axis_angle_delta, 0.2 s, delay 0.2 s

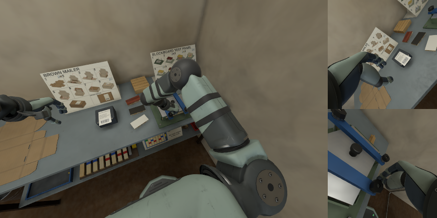R 481 -243 107, 1 -2 -100, -20 -98 2, 0, tips 2 48 96, 15 43 104, 6 45 105, -8 36 47. L 486 241 348, 0 0 -100, -99 17 0, 36, tips 12 -15 104, 20 -63 105, 6 -63 105, -8 -34 55. Base. Head -23 53. Camera 126 -30 693, 56 -23 -80, -39 -92 0

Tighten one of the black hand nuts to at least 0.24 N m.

right position: -0.1 0.7 0.0; rotation: 0.87 0.30 0.40 0.9; thumb: 1.3 1.1 -0.5; index: 0.1 -1.3 -0.7; middle: -0.3 -1.6 -0.9; ring: 0.0 0.0 0.0
left position: -0.2 0.1 0.1; rotation: 0.12 -0.99 0.03 0.1; gripper: 3.5; thumb: 0.0 0.0 0.0; middle: 0.0 0.0 0.0; ring: 0.0 0.0 0.0
base: 0.0 0.0 0.0
